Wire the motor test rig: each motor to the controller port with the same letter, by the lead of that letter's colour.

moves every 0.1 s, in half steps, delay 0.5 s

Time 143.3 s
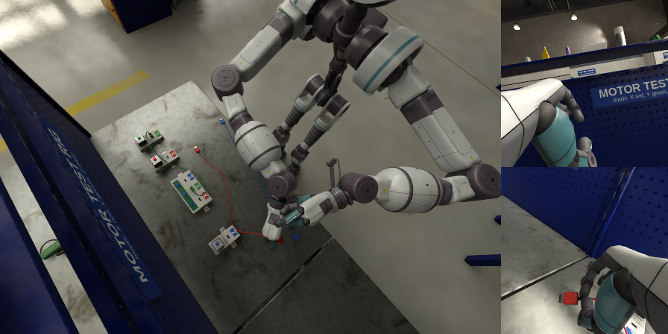C567 R543742276508596473458479412000t522546633i531563636m508555579e494684415 L536674284425565487546565560018t524468633i525415635m509445592e703673313

R425492558506478531500m500499505e459452554
R424488557506478531500e462450554
R426490556506480531500m500500502e463452555
R424490557505480529500e468454556
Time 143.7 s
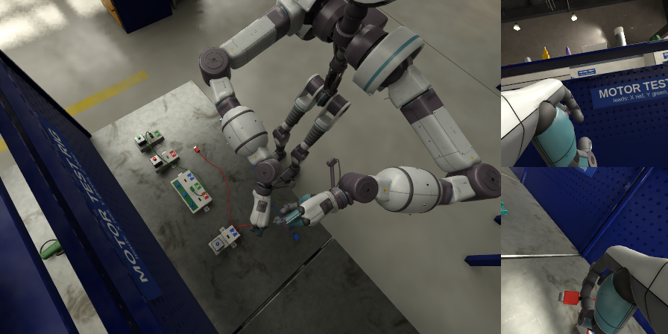C567 R526740288489597476478475406000t522546633i530563635m508555579e482674426 L536674284425565487546565560018t524468633i525415635m509445592e703673313

R425490555505478529500m500500501
R424490557506478531500
R427496559507480529500e475460557
R425496552505480529500e479460555
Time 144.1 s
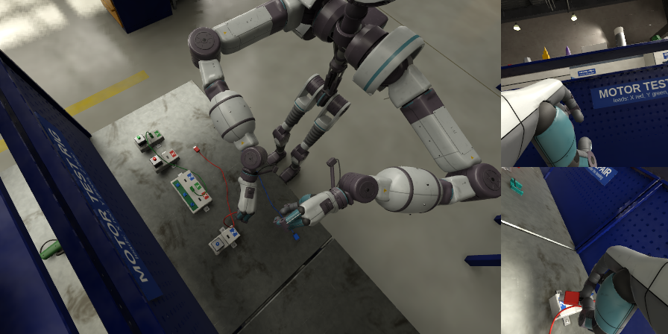C567 R509737300471593476500475403000t521546633i528563636m508554585e473664438 L536674284425565487546565560018t524468633i525415635m509445592e703673313

R427506546505478529500m500500499
R427520536506478531500
R431538524506480531500m500501498
R445558502506484525500
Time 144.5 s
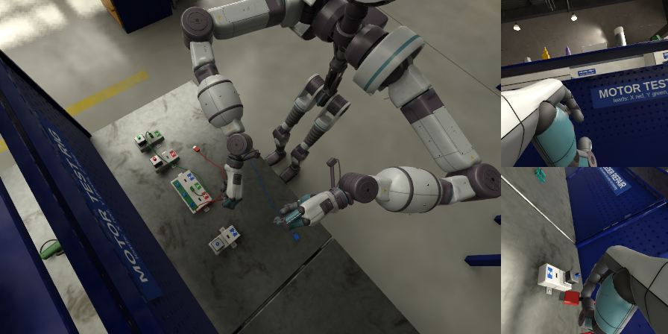C567 R493735312454585473520480404000t521546633i528563636m508554586e466655451 L536674284425565487546565560018t524468633i525415635m509445592e703673313

R459570485504486521500e504542483
R472562477502490514500e508540478
R480546484501494511500e505534484
R489520491m500499501e503516493
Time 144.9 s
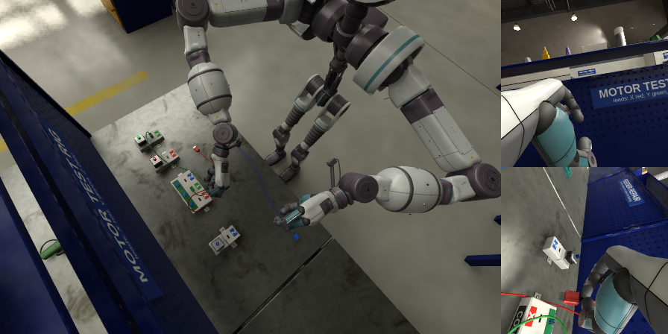C567 R476736322441574467539490408000t521546633i528563636m508554585e462650461 L536674284425565487546565560018t524468633i525415635m509445592e703673313

Re501508498
hold
R502500501500498500500
Rm500500499
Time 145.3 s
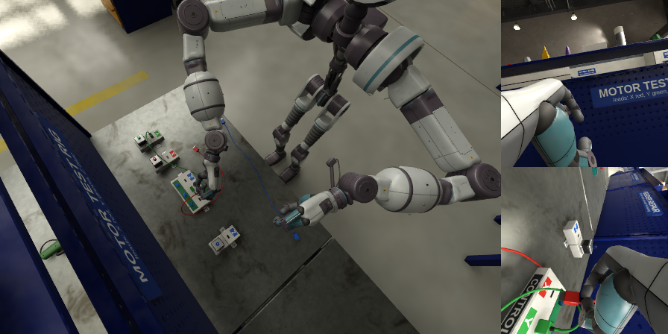C567 R466749320434565462549500413000t521546633i528563636m508555584e462657459 L536674284425565487546565560018t524468633i525415635m509445592e703673313

hold
hold
hold
R502502501492500504500
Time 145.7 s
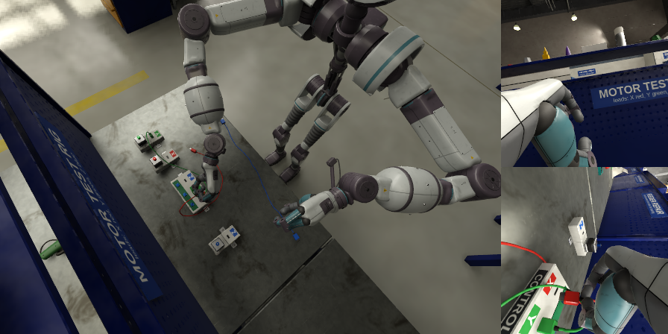C567 R464751319432563462550501414000t521546633i528563636m508554585e463659458 L536674284425565487546565560018t524468633i525415635m509445592e703673313

R502504501485500509500
R501510506481502511500
R499506504480502512500
R500508503480500512500
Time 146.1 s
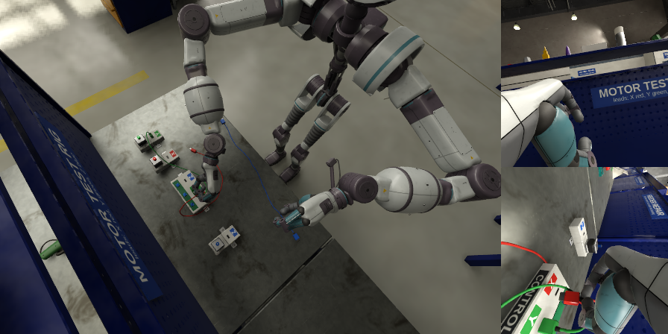C567 R465751319433563461551501414000t521546633i528563636m508554584e463659458 L536674284425565487546565560018t524468633i525415635m509445592e703673313

R503508503479500514500e508572532
R502508504479500514500m500500501e509570530
R503508503480500512500
R500506503m500500502
